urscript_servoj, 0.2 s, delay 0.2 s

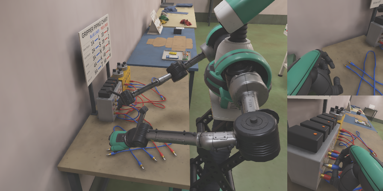R joints 53 -9 -64 48 -5 -107 142, 565 -47 100, 42 -15 -90, -3 -99 15, 0, tips 16 36 105, 19 57 107, 7 45 63, -10 43 56, -22 42 51. L joints 70 92 -91 111 107 -27 11, 433 322 180, -1 -50 -87, -100 3 -1, 13, tips 18 -27 106, 17 -67 108, 6 -43 74, -10 -40 66, -22 -39 59. Torso joints 389. Base. Camera 232 952 818, 16 -84 -53, -98 -18 0
servoj([0.9288, -0.1531, -1.1110, 0.8397, -0.0904, -1.8664, 2.4865]) # right
rq_move(254) # right
set_thumb([0.016, 0.036, 0.105]) # right
set_index([0.019, 0.057, 0.107]) # right
set_middle([0.007, 0.045, 0.063]) # right
set_ring([-0.010, 0.043, 0.056]) # right
set_little([-0.022, 0.042, 0.051]) # right
servoj([1.2292, 1.6034, -1.5846, 1.9363, 1.8614, -0.4633, 0.1992]) # left
rq_move(220) # left
set_thumb([0.018, -0.027, 0.106]) # left
set_index([0.017, -0.067, 0.108]) # left
set_middle([0.006, -0.043, 0.074]) # left
set_ring([-0.010, -0.040, 0.066]) # left
set_little([-0.022, -0.039, 0.059]) # left
set_torso([0.389])
set_base([0.000, 0.000, 0.0000])

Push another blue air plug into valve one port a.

servoj([0.9423, -0.1582, -1.1254, 0.8178, -0.0692, -1.8550, 2.4917]) # right
rq_move(255) # right
set_thumb([0.020, 0.055, 0.094]) # right
set_index([0.023, 0.038, 0.094]) # right
servoj([1.2280, 1.6009, -1.5861, 1.9326, 1.8647, -0.4617, 0.1952]) # left
rq_move(219) # left
set_torso([0.390])
set_base([0.000, 0.000, 0.0001])
